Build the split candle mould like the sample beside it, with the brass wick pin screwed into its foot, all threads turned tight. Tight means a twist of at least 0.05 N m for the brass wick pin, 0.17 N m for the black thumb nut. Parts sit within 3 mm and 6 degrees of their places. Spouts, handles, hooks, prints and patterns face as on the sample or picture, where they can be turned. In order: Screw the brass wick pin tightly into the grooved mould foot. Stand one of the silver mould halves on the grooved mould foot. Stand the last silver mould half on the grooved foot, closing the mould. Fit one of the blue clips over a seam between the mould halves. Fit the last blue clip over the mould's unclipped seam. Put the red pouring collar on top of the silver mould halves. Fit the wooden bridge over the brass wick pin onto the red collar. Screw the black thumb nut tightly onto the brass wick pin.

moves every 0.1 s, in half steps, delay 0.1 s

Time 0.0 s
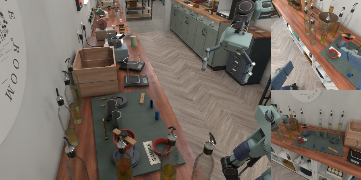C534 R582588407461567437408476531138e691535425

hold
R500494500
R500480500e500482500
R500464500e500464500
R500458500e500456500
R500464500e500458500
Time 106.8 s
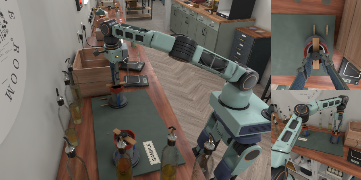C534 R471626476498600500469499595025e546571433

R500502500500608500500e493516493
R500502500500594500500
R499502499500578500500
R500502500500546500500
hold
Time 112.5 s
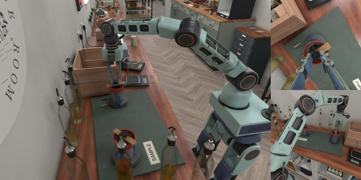C534 R471626476499600500592501461025e553559445

R500502500500612500500
R500502500500612500500
R500502500500612500500
R500502500500608500500e490514482
R500502500500610500500
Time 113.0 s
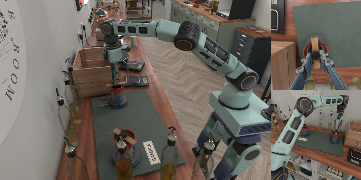C534 R471626476498600500523500403025e551562441

R500502500500612500500
R500502500500612500500
R500502500499610499500
R499502499499612499500e493516487
R500502497500610500500
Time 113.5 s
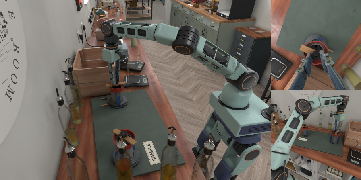C534 R471626476498600500420498439025e549565438

R500502497500608500500
R500502500500610500500e492516489
R499502499500612500500
R499502499500610500500
R499502499500610500500
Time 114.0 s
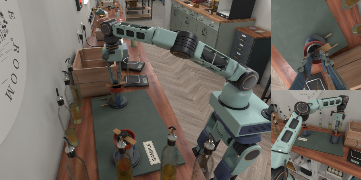C534 R471626476498600500404498527025e548568435

R499502499500610500500e492518489
R499502499500610500500
R499502499500610500500
R499502499500612500500
R499502499500606500500e493516493
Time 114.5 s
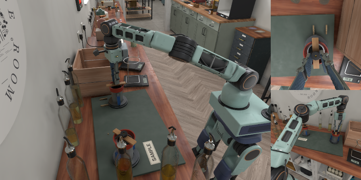C534 R471626476498600500474499597025e546571433

R499502499500590500500
R499502499500562500500
R499502499500528500500
R499502499500508500500
hold
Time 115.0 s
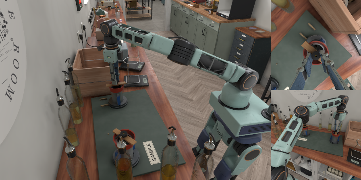C534 R471626476498600500532500595025e545573432

hold
R500502500500498500512
hold
hold
hold
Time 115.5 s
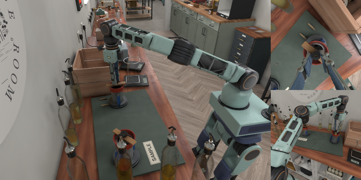C534 R471626476498600500531500595037e545573432

hold
R499500501
R499500501500486500500
R500500500500458500500
R500500500500428500500
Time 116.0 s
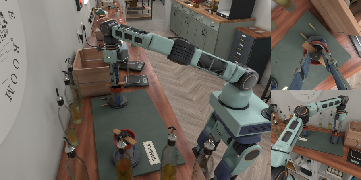C534 R471626476498600500518500598038e546573432

R500500500499404501500e503492503
R499498501500390500500
R500500500500388500500
R500500500500388500500
R500500500500386500500
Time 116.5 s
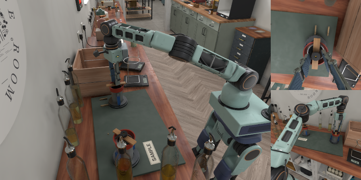C534 R471626476498600500428499570038e547569434

R500500500500384500500e504490507
R501500499500386500500
R500500500500386500500
R500498500500386500500
R500498500500388500500e506490509
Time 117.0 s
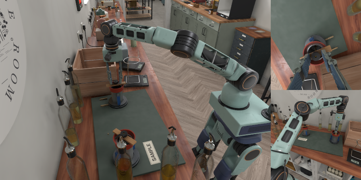C534 R471626476498600500405498470038e549566437

R500500500500388500500
R500502500500388500500
R500500503500388500500
R500500500500386500500e504490510
R499500499500388500500
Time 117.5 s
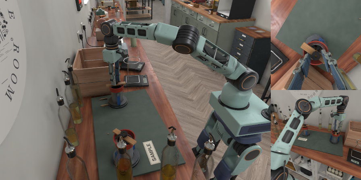C534 R471626476499600500480499402038e550563440

R500500500500388500500
R501498501500386500500
R501498499500386500500e507492510
R499498499500388500500
R499500499500388500500
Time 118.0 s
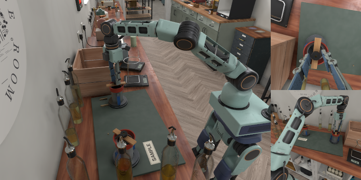C534 R471626476499600500582501443038e552560443

R500500503500386500500
R501500501500386500500
R500500500500388500500e507492510
R499500499500392500500
R500500500500406500500
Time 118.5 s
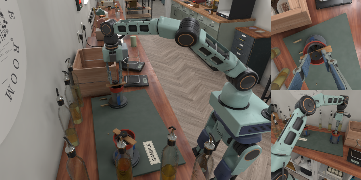C534 R471626476500600500595500532038e553558448

R500500500499434501500
R500500500499470501500
R501500501500494500500
R500500500
hold
hold
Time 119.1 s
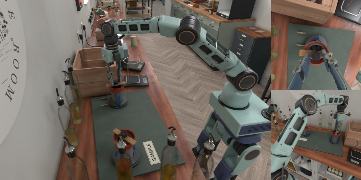C534 R471626476499600500581501559038e554557449

R500500500500500500462
hold
hold
hold
hold
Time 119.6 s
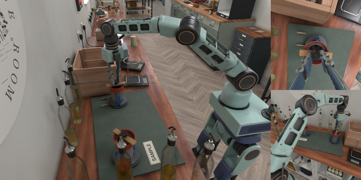C534 R471626476499600500581501559026e554557449

hold
R500500500500516500500
R500500500500544500500
R500502500500572500500e496506484
R500502500500596500500
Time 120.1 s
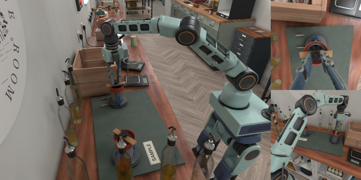C534 R471626476499600500595501532025e554558448

R499504499500608500500
R499504499500612500500
R499504499500614500500e492512480
R499504499500614500500
R499504499500614500500
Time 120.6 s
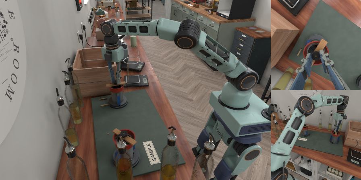C534 R471626476499600500575501433025e552560443

R499504499500614500500
R499504499500616500500
R499504499500614500500e492514483
R499504499500614500500
R499504499500614500500
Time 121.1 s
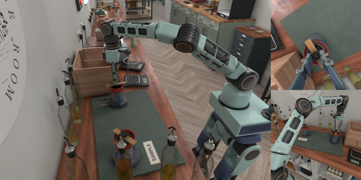C534 R471626476498600500478500403025e551563439

R497504500500614500500e490516487
R497504500500616500500
R499504499500616500500
R499504501500614500500e492516489
R499504501500614500500
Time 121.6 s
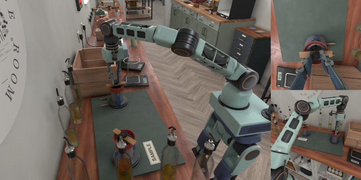C534 R471626476499600500404499472025e549566436

R499504499500616500500
R500504500500614500500e493516487
R500504500500614500500
R500504500500612500500
R500504500500614500500
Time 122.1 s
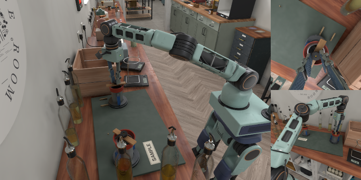C534 R471626476498600500430499571025e547570434

R500504500500614500500e493518490
R500504500500614500500
R500506500500606500500
R499506499500592500500
R499506499500566500500
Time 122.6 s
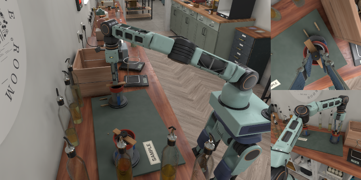C534 R471626476498600500522501598025e546573433

R499506499500530500500
hold
hold
R499506499500500500512
hold
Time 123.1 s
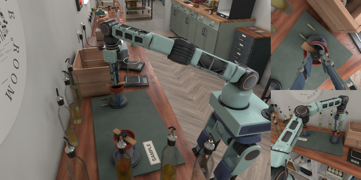C534 R471626476498600500535501594027e545573432

R500504500
hold
R501498501500496500500
R500500500500474500500e497504500
R500500500500450500500
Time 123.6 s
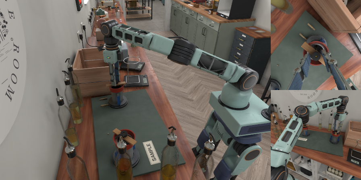C534 R471626476498600500527501596038e545574432

R500500500500426500500
R500500500500408500500
R500500500500400500500
R500500500500400500500e503492503
R500500500500396500500
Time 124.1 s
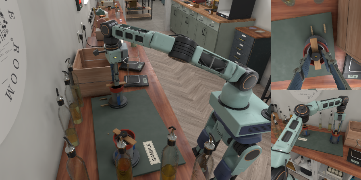C534 R471627476499600500440499580038e546571433

R500500500500398500500
R500498500500398500500
R500498500500400500500e506490506
R500498500500400500500
R500498500500400500500
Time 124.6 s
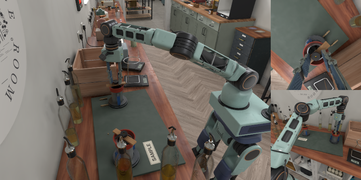C534 R471626476499600500400499507038e548568435

R500498500500400500500
R500500500500400500500e504490507
R500500500500400500500
R500500500500402500500
R500498500500410500500
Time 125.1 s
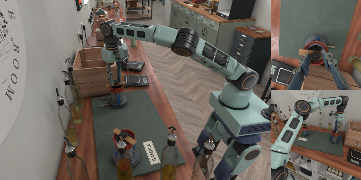C534 R471626476499600500436499423038e550564438

R500500500500428500500e503496506
R500500500500458500500
R500500500500484500500
R500500500
hold
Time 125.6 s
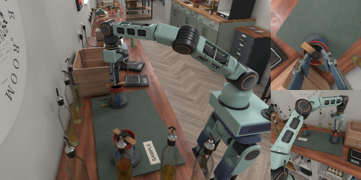C534 R471626476498600500466499406038e550563439

hold
hold
R500500500500502500462
hold
R500500500500500500500
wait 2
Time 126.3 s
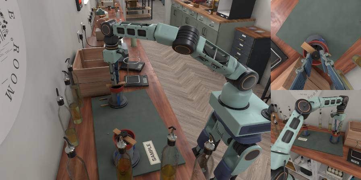C534 R471626476498600500465499406026e550563439

hold
R500500500500512500500
R500500500500536500500
R500500500500564500500
R499502499500584500500
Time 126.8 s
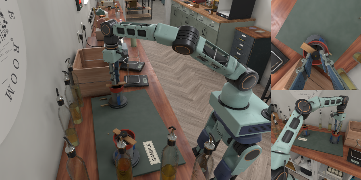C534 R471626476498600500449499414025e550564438

R499502499500596500500e493514487
R499504499500600500500
R499504499500602500500
R499504499500600500500
R499504499500594500500e493514487
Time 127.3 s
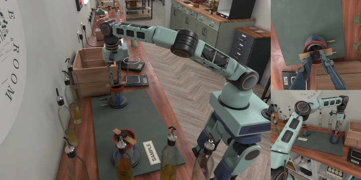C534 R471626476499600500401499486025e548567436

R499504499500582500500
R499504499500558500500
R499504499500528500500
hold
hold
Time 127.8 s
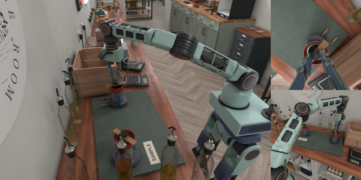C534 R471626476498600500407499537026e547569435

R499504499500520500500
R499504499500544500500
R499504499500564500500
R499504499500576500500e494514494
R497504500500582500500
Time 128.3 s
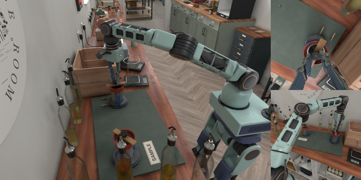C534 R471626476498600500430499571026e547570434

R497504500500584500500
R497504503500574500500
R497504503500562500500
R497504503500536500500
hold
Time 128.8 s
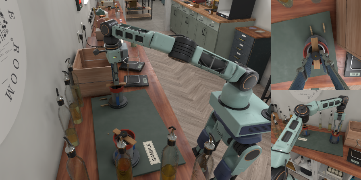C534 R471626476499600500478500598026e546572433

hold
R497504503501504501524
hold
R497504503500502500500
hold
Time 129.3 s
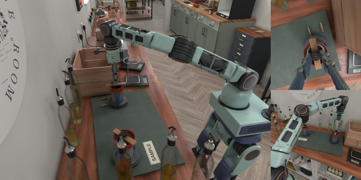C534 R470627476498600500481500598039e546572433

hold
hold
R500498500
R500486500e499502499
R501472499
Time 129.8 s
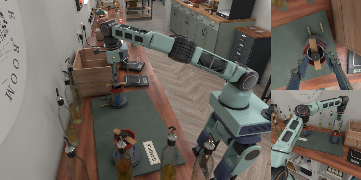C534 R471625477498600500482500598050e546572433

R503452497
R508436500
R518426499
R524424496
R525434494501500501500
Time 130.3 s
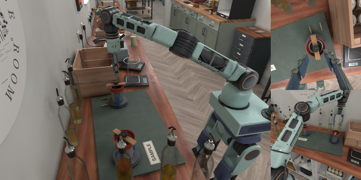C534 R474609476498600500481500598050e549566437

R523446497
R517462497
R510476499
R506490500
hold
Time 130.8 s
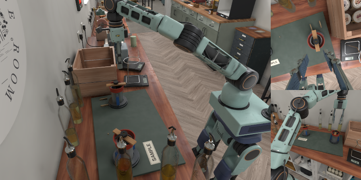C534 R478599475498600500482499598050e552561437

hold
hold
hold
hold
hold
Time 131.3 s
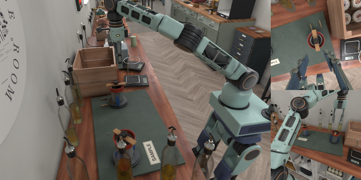C534 R478599475498600500481499598050e552561437

hold
hold
hold
hold
hold
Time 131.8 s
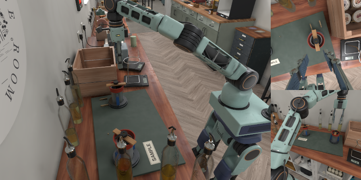C534 R478599475498600500481499598050e552561437

done
